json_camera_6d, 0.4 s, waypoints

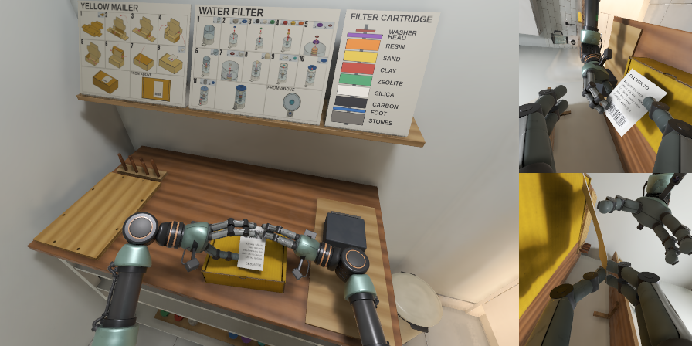R 17 165 646, -92 -29 27, -12 -44 -89, 0, tips 0 -6 145, 12 7 146, -12 6 146. L -45 179 584, 92 23 31, -37 72 59, 109, tips 0 64 145, 12 -63 147, -12 -63 147. Base. Head 0 41. Camera 1563, 0 -75 -66
{"right": {"position": [0.017, 0.165, 0.646], "rotation": [-0.380, 0.849, -0.368, -0.123, -0.440, -0.889], "gripper": 0.000, "thumb": [0.000, -0.006, 0.145], "index": [0.012, 0.007, 0.146], "middle": [-0.012, 0.006, 0.146]}, "left": {"position": [-0.045, 0.179, 0.584], "rotation": [0.093, 0.657, -0.748, -0.375, 0.719, 0.585], "gripper": 0.109, "thumb": [0.000, 0.064, 0.145], "index": [0.012, -0.063, 0.147], "middle": [-0.012, -0.063, 0.147]}, "base": [0.000, 0.000, 0.000], "head": [0.000, 0.720]}

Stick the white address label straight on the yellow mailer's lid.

{"right": {"position": [0.017, 0.179, 0.656], "rotation": [-0.380, 0.867, -0.322, -0.201, -0.417, -0.887], "gripper": 0.000, "thumb": [0.000, 0.001, 0.142], "index": [0.012, 0.002, 0.144], "middle": [-0.012, 0.000, 0.143]}, "left": {"position": [-0.006, 0.193, 0.601], "rotation": [0.093, 0.657, -0.748, -0.378, 0.719, 0.583], "gripper": 0.109, "thumb": [0.000, 0.064, 0.145], "index": [0.012, -0.063, 0.147], "middle": [-0.012, -0.063, 0.147]}, "base": [0.000, 0.000, 0.000], "head": [0.000, 0.721]}
